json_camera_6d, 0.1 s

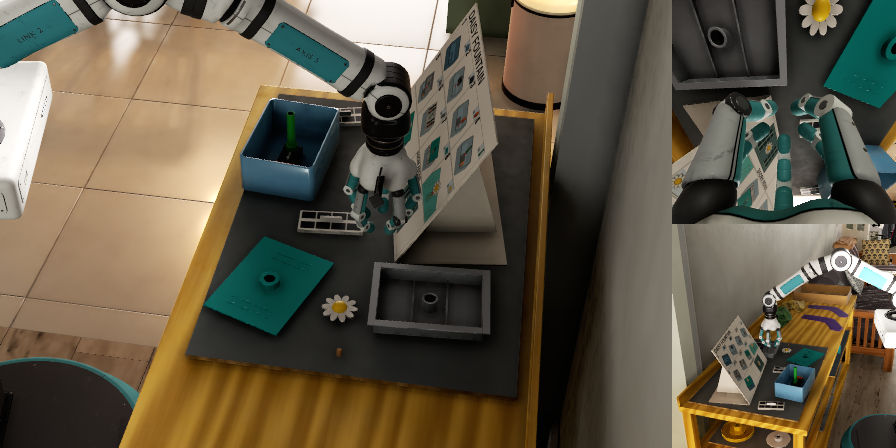R 74 -12 1844, -1 74 67, -46 -60 65, 38, tips 0 -27 147, 25 -8 147, 16 22 146, -15 22 146, -26 -9 146. Base. Camera 1338, 0 -75 -67
{"arm": {"position": [0.074, -0.012, 1.844], "rotation": [-0.885, 0.306, -0.350, -0.465, -0.598, 0.653], "gripper": 0.038, "thumb": [0.000, -0.027, 0.147], "index": [0.025, -0.008, 0.147], "middle": [0.016, 0.022, 0.146], "ring": [-0.015, 0.022, 0.146], "little": [-0.026, -0.009, 0.146]}, "base": [0.000, 0.000, 0.000]}

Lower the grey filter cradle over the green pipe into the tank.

{"arm": {"position": [0.103, 0.027, 1.817], "rotation": [-0.916, 0.266, -0.302, -0.402, -0.609, 0.684], "gripper": 0.038, "thumb": [0.000, -0.027, 0.147], "index": [0.025, -0.009, 0.147], "middle": [0.015, 0.022, 0.146], "ring": [-0.015, 0.022, 0.146], "little": [-0.026, -0.009, 0.146]}, "base": [0.000, 0.000, 0.000]}
